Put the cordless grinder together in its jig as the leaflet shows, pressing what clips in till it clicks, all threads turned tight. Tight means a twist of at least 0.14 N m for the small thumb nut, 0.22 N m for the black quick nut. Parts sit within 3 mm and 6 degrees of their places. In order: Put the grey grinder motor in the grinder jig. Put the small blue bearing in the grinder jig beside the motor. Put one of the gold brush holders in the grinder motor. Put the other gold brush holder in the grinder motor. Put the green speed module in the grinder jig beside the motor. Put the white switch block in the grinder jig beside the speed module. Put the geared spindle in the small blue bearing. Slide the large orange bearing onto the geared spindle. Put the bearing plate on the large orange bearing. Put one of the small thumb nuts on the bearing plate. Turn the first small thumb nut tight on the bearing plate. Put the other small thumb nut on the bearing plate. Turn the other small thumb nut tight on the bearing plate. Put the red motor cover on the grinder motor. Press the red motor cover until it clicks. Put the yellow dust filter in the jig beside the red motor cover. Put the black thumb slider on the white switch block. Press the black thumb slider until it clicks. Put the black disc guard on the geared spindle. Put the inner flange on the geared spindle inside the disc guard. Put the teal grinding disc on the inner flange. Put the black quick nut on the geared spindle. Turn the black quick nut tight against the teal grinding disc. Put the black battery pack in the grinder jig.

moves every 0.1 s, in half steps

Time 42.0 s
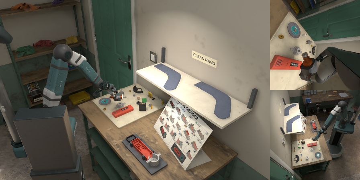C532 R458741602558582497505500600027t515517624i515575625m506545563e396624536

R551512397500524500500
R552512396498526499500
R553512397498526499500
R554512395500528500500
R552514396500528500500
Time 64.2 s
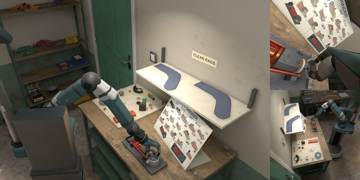C532 R519770483504596473598500518012t516528624i516566625m507543571e438647497

R500494500i499503501m499500502
R500488500i499503501
R500482500m500501502
R500484500i500502500
R500490500t500501500i500499500
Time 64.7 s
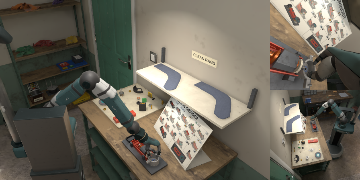C532 R519767483504596473598500518016t515525625i515570626m506543574e436645498

Ri500498500
Ri500498500
hold
hold
R500492500
R502482501501502498500i500499500
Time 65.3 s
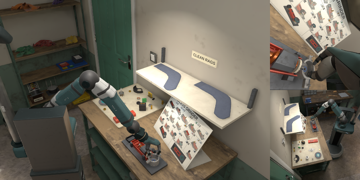C532 R519765483504596473598500518014t515526625i515568626m506543574e436644498

R512470500507510497500
R522462499515518495500
R532464501520524494500
R537472501521528492500
R539476501524528491500
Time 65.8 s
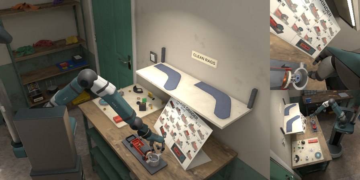C532 R526757483506599486600494499014t515526625i515567626m506543574e434643498

R539478501524530491500
R539478501525530490500
R538480500525530490500
R538480500525528490500
R538478500527528491500
